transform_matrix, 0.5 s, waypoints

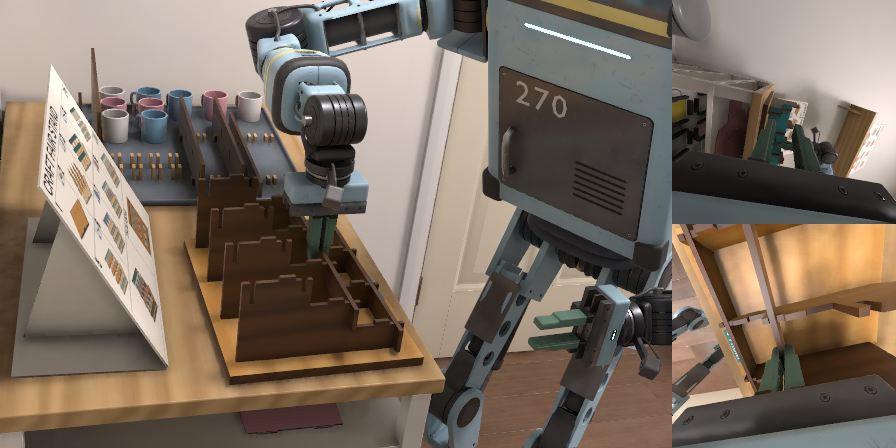R 453 -165 84, 0 -1 -100, 88 -48 0, 5. L 308 139 51, 90 -43 1, -1 1 100, 24. Base. Camera 1312 583 724, -68 -57 -46, -68 72 12
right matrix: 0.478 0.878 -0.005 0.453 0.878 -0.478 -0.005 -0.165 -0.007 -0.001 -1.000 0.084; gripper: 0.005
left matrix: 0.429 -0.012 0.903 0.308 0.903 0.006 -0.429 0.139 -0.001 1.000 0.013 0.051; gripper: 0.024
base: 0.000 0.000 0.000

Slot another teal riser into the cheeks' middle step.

right matrix: 0.478 0.879 -0.002 0.453 0.879 -0.478 -0.003 -0.165 -0.004 0.000 -1.000 0.082; gripper: 0.020
